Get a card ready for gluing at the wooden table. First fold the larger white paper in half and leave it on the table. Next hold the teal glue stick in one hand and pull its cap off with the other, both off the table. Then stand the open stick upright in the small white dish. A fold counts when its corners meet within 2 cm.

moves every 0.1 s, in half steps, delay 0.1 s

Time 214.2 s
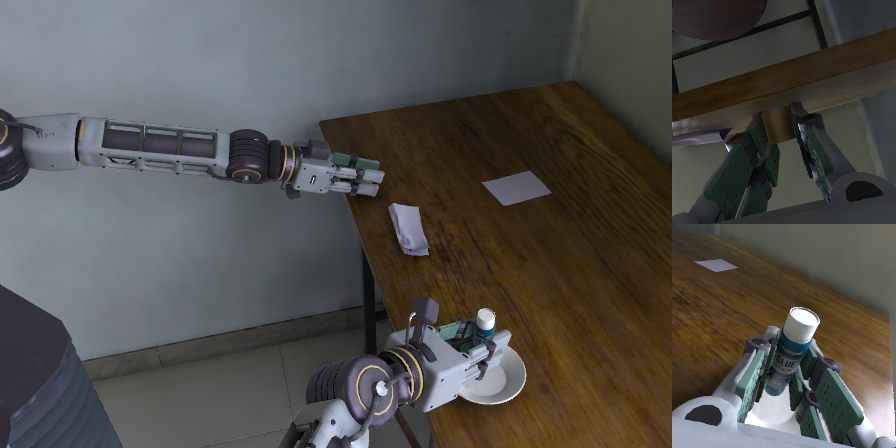C539 R538661381573538557561500421022e442643263 L504670494591537520478500598023e356626461

R498522498 L494506497e500518498
R498516500 Le500516498
R498510500 L494508497
R498504500
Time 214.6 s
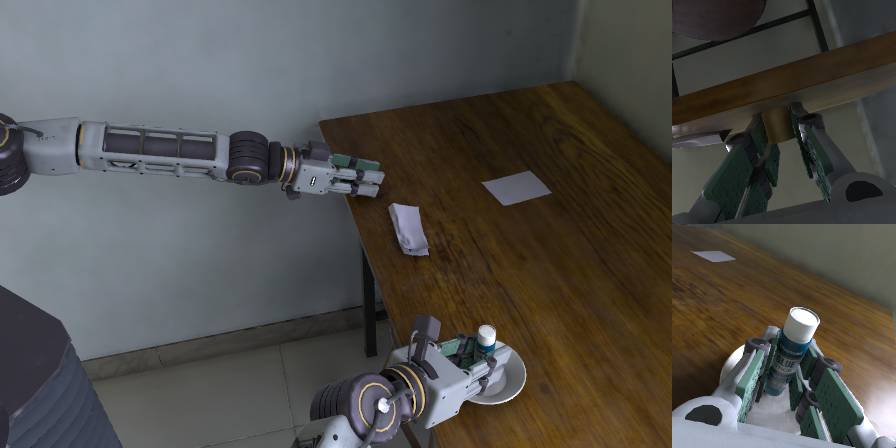C539 R538667380573538557561500421022e442644263 L504670494591537520478500598022e355628461

hold
hold
R498504500500500502510 L494502497498500502510
R498502500500500502524 L494498497498500502523
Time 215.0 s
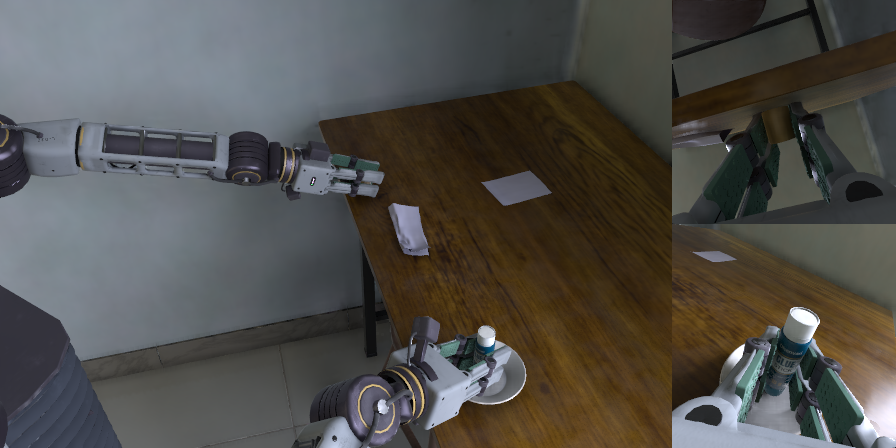C539 R538667380573537557561500421022e442644263 L504670494591537520478499598023e355629461

L494496497
R498492500500500500517 L492494499500500500514
hold
L494492497
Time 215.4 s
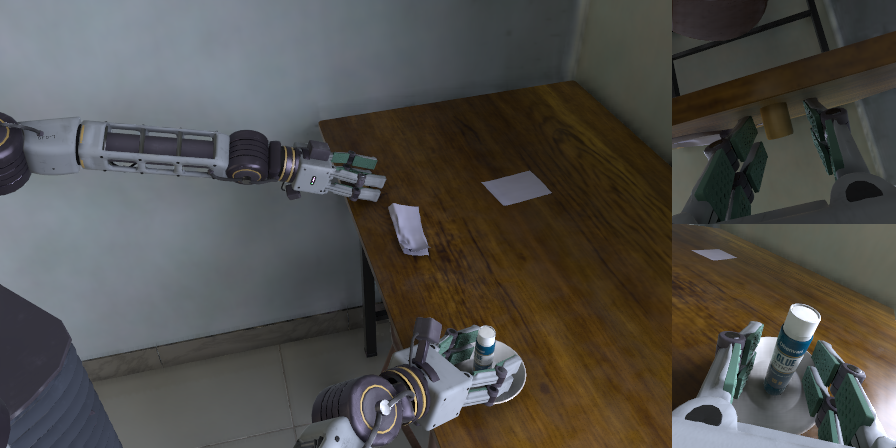C539 R538667380573538557561500421056e442644263 L504670494591537520478500598052e355628462

R498494500
R496494498 L492494495
R487490491 L483490494
R476484483500500498504 L471482493e474488531
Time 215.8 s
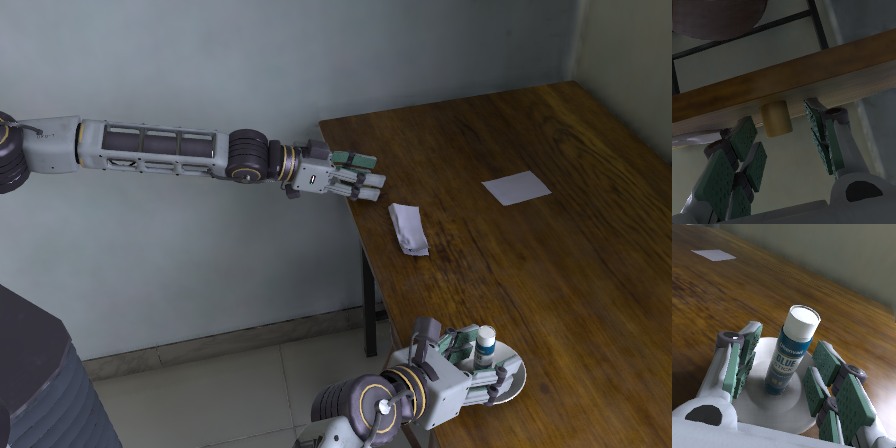C539 R537667379573538557561500421056e441644262 L503669494591537520479500598052e354627463

R462476476 L459470490500498500500
R457472469e458504477 L451464489
R452460465e450500475 L447452488
R452452463e448492474 L447448488
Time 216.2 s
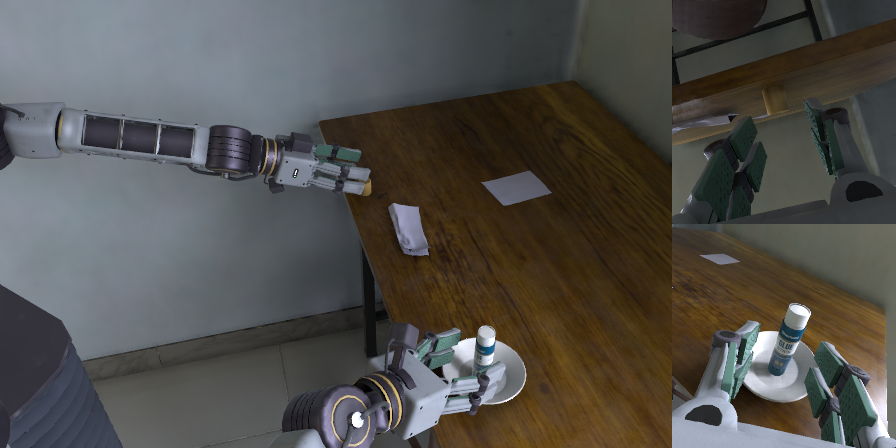C539 R530662374574537557561500421060e434644259 L496663492590537521477500597052e346624471

R455450467e456484479 L455448489500502500500
R465458472e464488484 L465456490
R480474484 L479472494
R492488495
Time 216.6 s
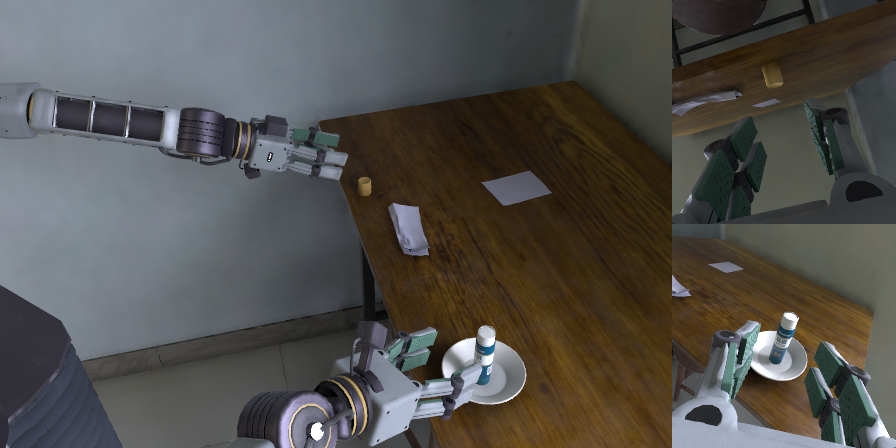C539 R522653367574537557561500421060e423642253 L487653490591537520478500598052e336618479

hold
R498496500
hold
hold
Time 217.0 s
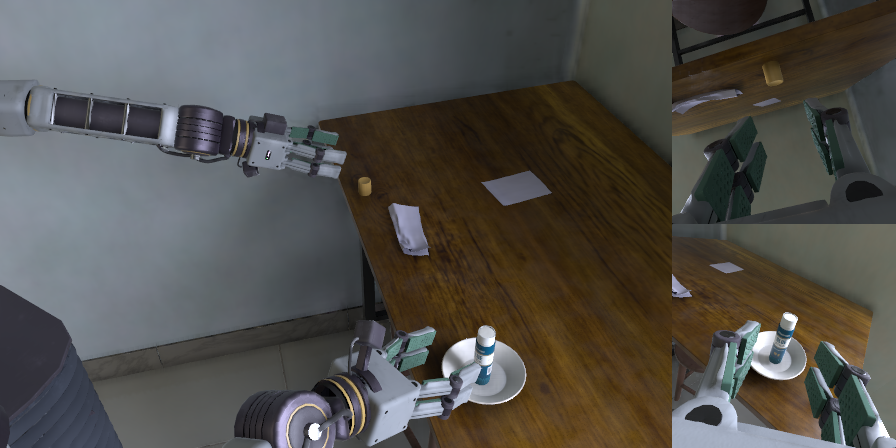C539 R521653367573537557561500421060e422642253 L487653490591537520478500598052e335617479

hold
R496496500 L498498502
hold
L498496500
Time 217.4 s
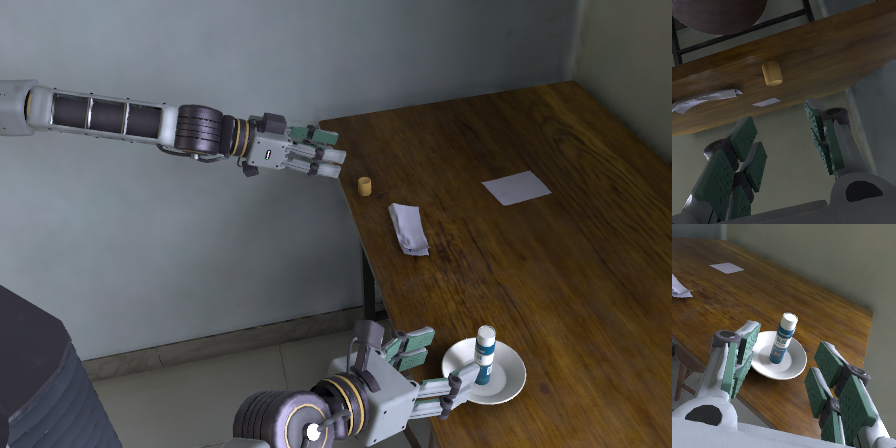C539 R521653367573537557561500421060e422642253 L487653490591537520478500598052e335617479

hold
hold
hold
hold
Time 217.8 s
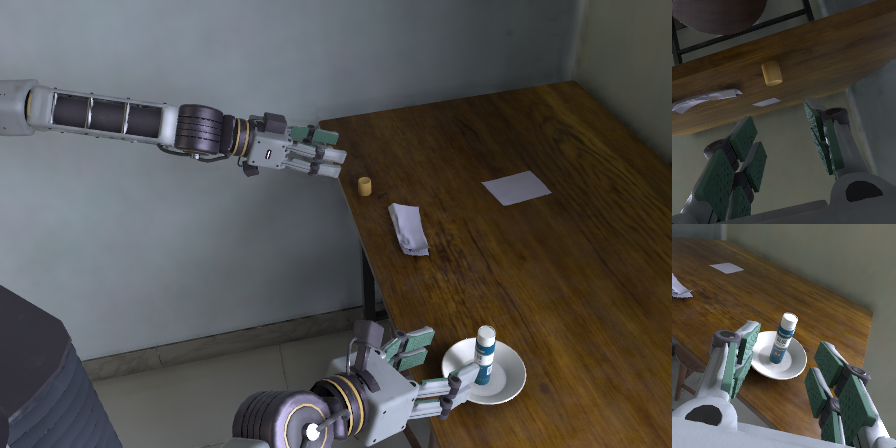C539 R521653367573537557561500421060e422642253 L487653490591537520478500598052e335617479

hold
hold
hold
hold
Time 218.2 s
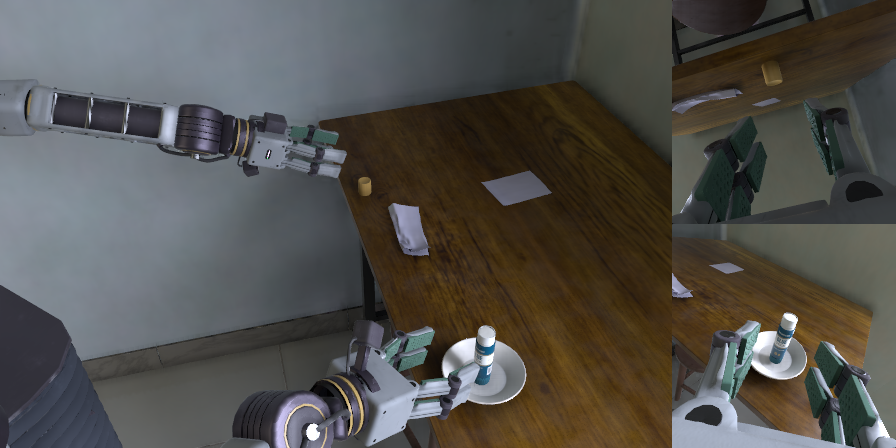C539 R521653367573537557561500421060e422642253 L487653490591537520478500598052e335617479

done
